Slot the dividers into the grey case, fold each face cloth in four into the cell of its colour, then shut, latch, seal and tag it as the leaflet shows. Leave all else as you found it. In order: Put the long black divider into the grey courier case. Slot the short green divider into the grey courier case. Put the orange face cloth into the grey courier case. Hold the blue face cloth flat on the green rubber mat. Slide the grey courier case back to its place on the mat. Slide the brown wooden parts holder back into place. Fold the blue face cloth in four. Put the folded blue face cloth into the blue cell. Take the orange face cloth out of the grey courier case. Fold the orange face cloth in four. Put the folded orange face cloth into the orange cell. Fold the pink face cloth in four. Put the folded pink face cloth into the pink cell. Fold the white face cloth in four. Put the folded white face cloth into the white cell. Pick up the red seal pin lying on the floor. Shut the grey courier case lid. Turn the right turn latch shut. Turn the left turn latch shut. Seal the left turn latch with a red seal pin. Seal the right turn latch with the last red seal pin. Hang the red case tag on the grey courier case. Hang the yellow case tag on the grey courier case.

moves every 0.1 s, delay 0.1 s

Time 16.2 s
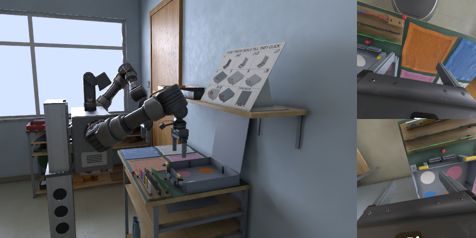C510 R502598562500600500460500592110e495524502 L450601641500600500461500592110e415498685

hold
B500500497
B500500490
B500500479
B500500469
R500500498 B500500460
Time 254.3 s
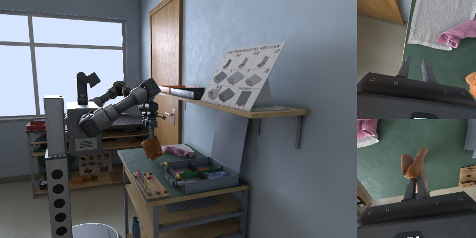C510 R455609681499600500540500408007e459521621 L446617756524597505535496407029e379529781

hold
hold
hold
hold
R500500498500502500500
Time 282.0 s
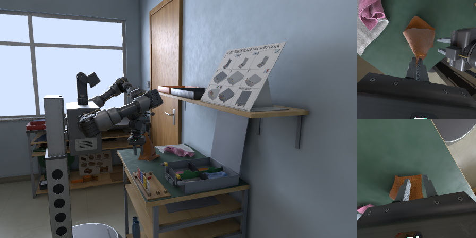C510 R432638681507599512402505517034e462537634 L437609711508598482447489416004e389521767

R500502504
R500500501500501500500
hold
hold
R500500500
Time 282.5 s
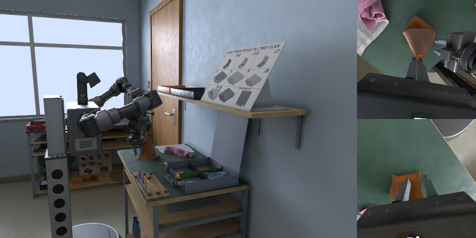C510 R432639684508599512403505523034e461538637 L437608711508598482447489416004e389521767

hold
R500501501
R501502501
R501504502499500500500
R501505503
R501506503498500501500
R501507504498500501500
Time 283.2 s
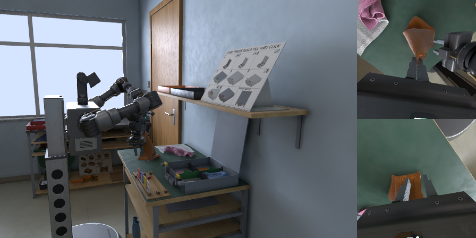C510 R432641684508599511403505523034e461539638 L437608711508598482447489416004e389521767

R501507504498500500500
R501507504498500500500
R501507504
R501507504498500501500
R501506503
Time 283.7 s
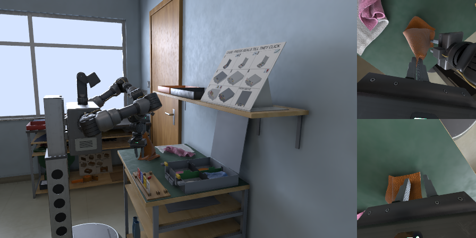C510 R433644687507599508403505522034e460543641 L437608711508598482447489416004e389521767

R501504503499500500500
R500503502
hold
hold
hold
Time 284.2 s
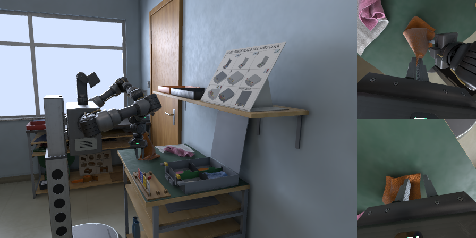C510 R433646688507600506403505522034e460544642 L437608711508598482447489416004e389521767

hold
R500502500
hold
hold
R501501500
R501502500
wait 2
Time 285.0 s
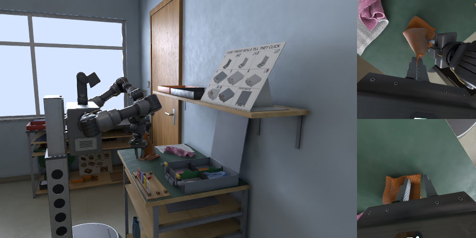C510 R433647688507600506403505522034e460545642 L436608711508598482447489416004e389521767

hold
R500502500
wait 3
R501501500500500501497
hold
hold
R502501500499500500497
R502501500
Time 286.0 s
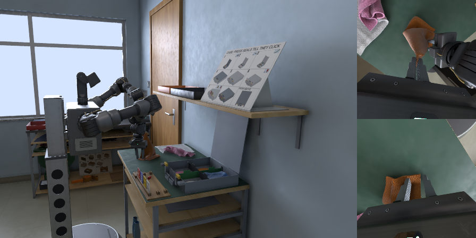C510 R434647688507600506403505522028e460545642 L437608711508598482447489416004e389521767

R502502500500500500497
hold
R501501499500500500497
R502502499
R501502500500500500497
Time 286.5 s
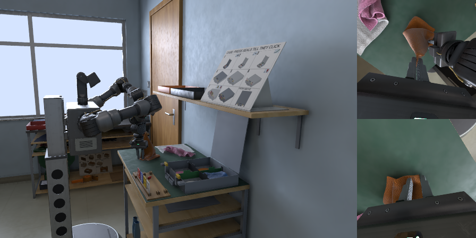C510 R434648688507600506403505522022e460545642 L437608711508598482447489416004e389521767

R502502500
R501502500500500501497
R502502500
R501502500500500500497
hold
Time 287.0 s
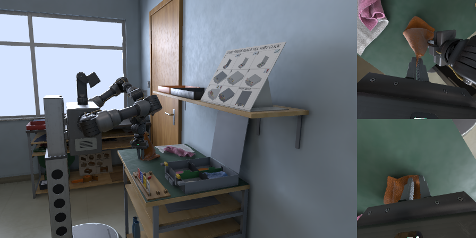C510 R435648687507600506403505523014e461546642 L437608711508598482447489416004e389521767

R501502500500499501497
hold
R501502500500500501497
R502502500
R501502500
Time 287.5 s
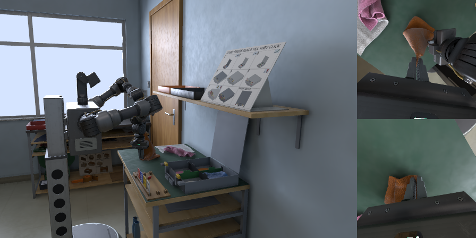C510 R436648687506600506403505522006e461546641 L437608711508598482447489416004e389521767

R501503500
R502503499
hold
R502502500499500500497
hold
hold
